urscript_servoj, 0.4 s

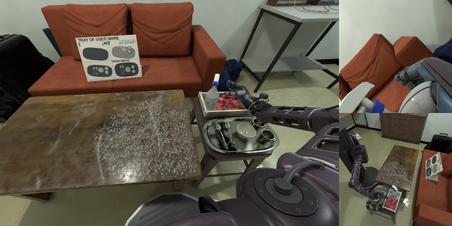R joints 59 89 -102 79 76 45 107, 472 -509 178, 77 64 -1, 64 -77 0, 81, tips 12 -9 104, 18 86 105, 4 88 105, -10 88 102, -23 87 87. Torso joints 304. Base. Head -24 49. Camera 121 -35 572, 60 -27 -75, -41 -91 0
servoj([1.0226, 1.5619, -1.7870, 1.3814, 1.3199, 0.7902, 1.8696])
rq_move(0)
set_thumb([0.012, -0.009, 0.104])
set_index([0.018, 0.086, 0.105])
set_middle([0.004, 0.088, 0.105])
set_ring([-0.010, 0.088, 0.102])
set_little([-0.023, 0.087, 0.087])
set_torso([0.304])
set_base([0.000, 0.000, 0.0000])
set_head([-0.4202, 0.8505])

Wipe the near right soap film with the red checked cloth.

servoj([0.9819, 1.6020, -1.8096, 1.3268, 1.2588, 0.8794, 1.9677])
set_index([0.018, 0.088, 0.105])
set_little([-0.023, 0.087, 0.086])
set_base([0.000, 0.000, 0.0006])
